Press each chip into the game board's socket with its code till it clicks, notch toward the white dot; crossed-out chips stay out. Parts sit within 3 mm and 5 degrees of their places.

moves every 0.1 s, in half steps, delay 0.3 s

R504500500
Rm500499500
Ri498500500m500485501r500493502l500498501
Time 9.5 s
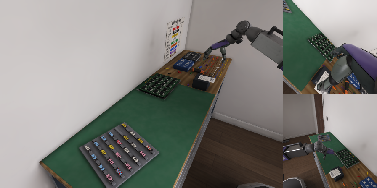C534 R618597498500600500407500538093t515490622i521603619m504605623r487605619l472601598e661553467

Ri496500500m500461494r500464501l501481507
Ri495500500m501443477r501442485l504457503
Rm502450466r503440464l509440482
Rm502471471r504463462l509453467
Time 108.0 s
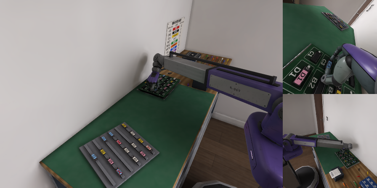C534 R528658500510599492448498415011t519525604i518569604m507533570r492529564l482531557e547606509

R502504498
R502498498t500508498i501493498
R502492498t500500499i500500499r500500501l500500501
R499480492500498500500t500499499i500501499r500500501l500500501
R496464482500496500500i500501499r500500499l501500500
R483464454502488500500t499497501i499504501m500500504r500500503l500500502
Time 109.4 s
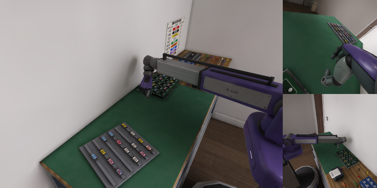C534 R514651465509600497477499403019t517521605i517574605m506536584r492531574l482531566e529599476

R450498375498468504500r500500502
R450500373499468506500
R452498373499468506500
R452498375499470506500
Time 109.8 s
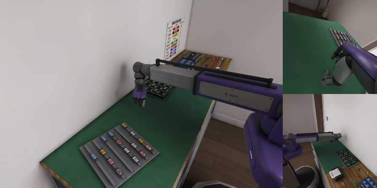C534 R503651440506600500500500400019t517521605i517574605m506536586r491531577l482532570e516599452

R450498373498468504500
R450498375496468504500
R452498377496468504500
R452498375497468506500
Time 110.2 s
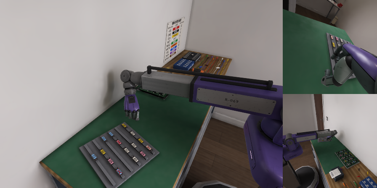C534 R492651413503600501523500403019t517521605i517574605m506536586r491531578l482532570e503599428

R452498373497468506500
R450498375496468504500
R450498377496470504500
R452502381496470504500
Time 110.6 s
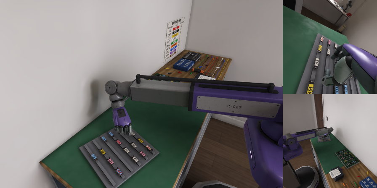C534 R481651388499600500544500410019t517521605i517574605m506536586r491531578l482532570e490599404

R460512394496474504500
R471520421496480504500
R488522461
R497516490498496502500
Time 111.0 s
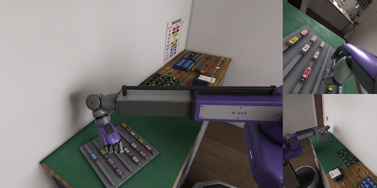C534 R471653363497600498562500422019t517521605i517574605m506536586r491531578l482532570e477600380

R502508502
hold
hold
hold
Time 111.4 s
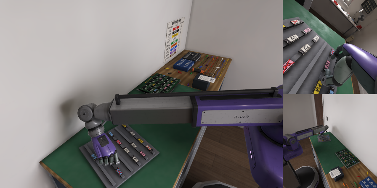C534 R468656358496600497566500425019t517521605i517574605m506536586r491531578l482532570e474603375

R502504502
R502510502
R502512502
R502510502t500502499i500499500
Rt500505499i500495500
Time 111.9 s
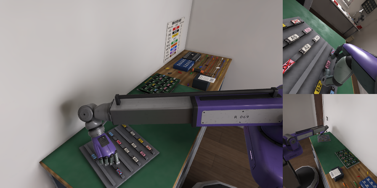C534 R469657358496600497566500425019t517521605i517574605m506536586r491531578l482532570e474604376

R502500502
Rt500504500i500495500
Rt500501500i500498499
Rt500506498i501493497m500499497r500499497l501499498
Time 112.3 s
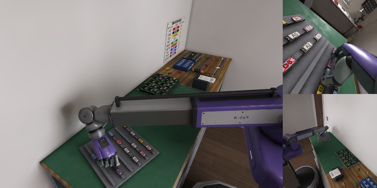C534 R469659358496600497566500425015t517524604i517571605m506536586r491531578l482532570e474605376

Rt501510496i502489495m500498496r500499496l502499496
Rt501508497i501492497m500498496r500499496
R502498502t501510497i502490497m500498496r500499496l502499496
R502490502t501511496i502490496m500498496r500499496l501499496
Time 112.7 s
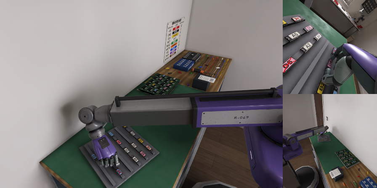C534 R469659358496600497566500425012t517525604i517569604m506535585r491531577l482532569e474605376

R504480504500502500500t501512496i502489496m500499496r500499496l501499496
R505466509500508500500t501513495i502487494m500499496r500499496l501500497
R508460521500518500500m500499496r500499496l501500497
R518468550500542498500t501514495i502486494m500499496r500499496
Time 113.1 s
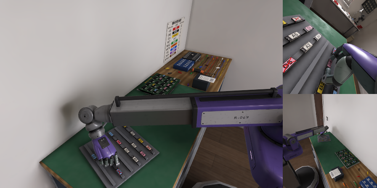C534 R469658358496600497566500425011t517525604i518569605m506533579r492530572l483530563e474604376

R529480577500566498500t501514494m501500497r500499496l500500498
R533490593500580498500
R533496595502582498500m500500497r500500496l500501498
R533498597502582498500
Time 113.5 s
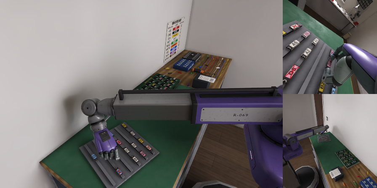C534 R471652365497600498549500413010t517525605i518569605m506532575r492528568l483530560e483599388

R533498597500580498500
R533498595500582500500m500501498r500501498
R533498597500582500500
R535498597500582498500
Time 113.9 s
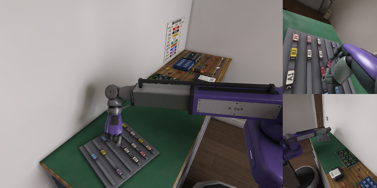C534 R477651385498600500493500400010t518525605i517569605m507532572r492528565l483531557e503598407

R535500597500582498500
R533500595500582498500
R533498597500582500500
R533498597502582500500
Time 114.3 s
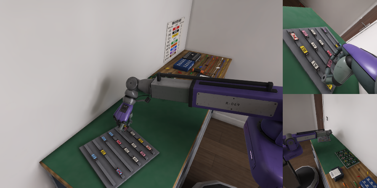C534 R484651404499600499439499421010t518525605i517569605m507533570r492529564l483531557e523598418

R533500595502582498500
R533500595500582498500
R533500595500582500500t500514494i503485492
R533500595500582500500
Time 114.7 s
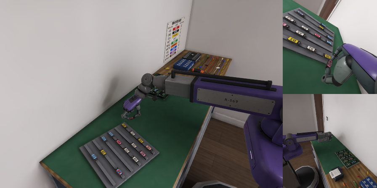C534 R491651424500600499405499468010t518525605i517569605m507533570r492529564l483531557e539598424

R531498595500582500500
R531498595502582500500
R531498595502582500500
R531500595502582500500
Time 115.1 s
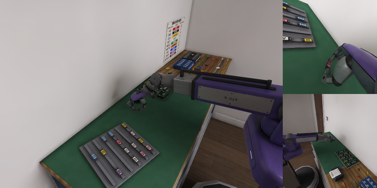C534 R498652443499600496403500526010t517525605i518569605m507533570r492529564l483531557e547598427

R531500595502582500500
R531500595502582500500
R531498595502582500500
R531498595502582500500
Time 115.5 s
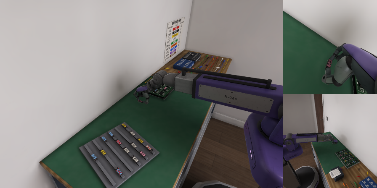C534 R504652463496600497434500575010t517525605i518569605m507533570r492529564l483531557e547598431

R531498597502584500500
R531500595502584498500
R531500595502582498500
R528502587502576498500
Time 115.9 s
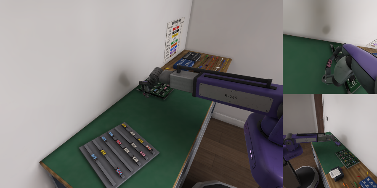C534 R511651482493600499485500599010t517525605i518569605m507533570r492529564l483531557e540598441

R525504578502568498500
R516510551502546498500
R509514525502524498500
R505514508
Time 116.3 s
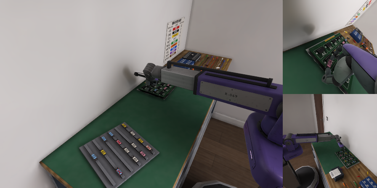C534 R517652501493600503540500592010t517525605i518569605m507533570r492529564l483531557e530599457

R502510502
hold
hold
hold
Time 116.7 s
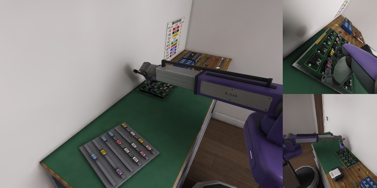C534 R519655506495600504554499584010t517525605i518569605m507533570r492529564l483531557e528602461

hold
hold
R500498498
hold
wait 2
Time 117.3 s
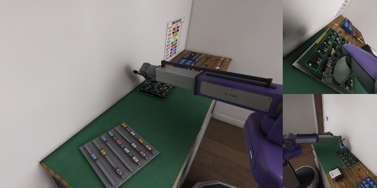C534 R519655506495600504554499584010t517525605i518569605m507533570r492529564l483531557e528602461

R502500500497504494500
R502500500493506491500
R500500500495504491500
R502502500498502496500
R502504498
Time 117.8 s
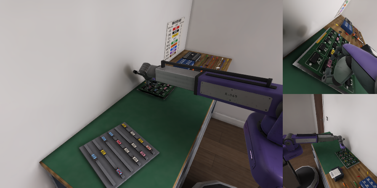C534 R519655506497600503555499583010t517525605i518569605m507533570r492529564l483531557e526602462

R502506498
R502508500
R502512500
R502516500t501513495
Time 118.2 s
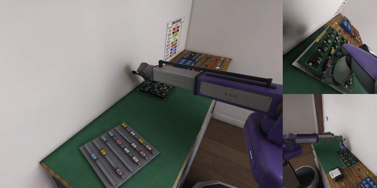C534 R519656505500600501557499582010t517525605i518569605m507533570r492529564l483531557e525603463

R502522500
R500522500
Rt501514495i501486494
hold
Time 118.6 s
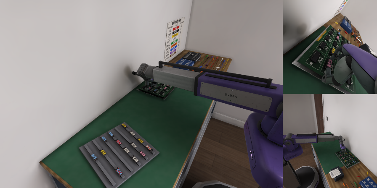C534 R519658506500600502556499583011t517525604i518569605m507533570r492529564l483531557e525605463

R502518500
hold
R504512500
R502504500
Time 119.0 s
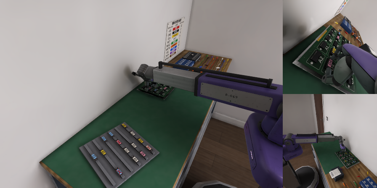C534 R519658506500600502556498583011t517525603i517570604m507533570r492529564l483531557e524605463

R502496500t501507498i501492498
R504490498t500500499i500500499r499500500
R501480494500498500500t500499499i500501499r499500500
R496464484500496500500r501500500
R481464458500486500500t500496501i500504501m500501506r500500503l500500502
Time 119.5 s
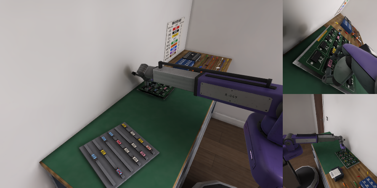C534 R519658506500600501556499583011t517525604i517570604m507533570r492529564l483531557e525604463

R463478420498472500500i499503501m500502509r500501507l500499506
R449492389498462498500t500497501i499503501m500502509r499501506l500500510
R444496379498460498500m500502508l500500505
R444498379500460498500i500501501m499502507r499501503l500501503
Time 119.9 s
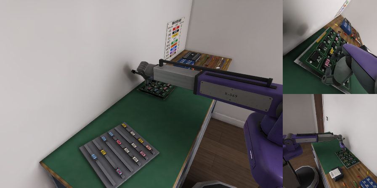C534 R516652500500600501550499586014t517523604i517572604m507533573r492529567l483531558e524599454

R442498380498458500500m499501506r500501503l500501502
R444500379498458500500m500501504r500501503
R444500379498458500500r500501503l500501502
R444498379498458498500l500501502
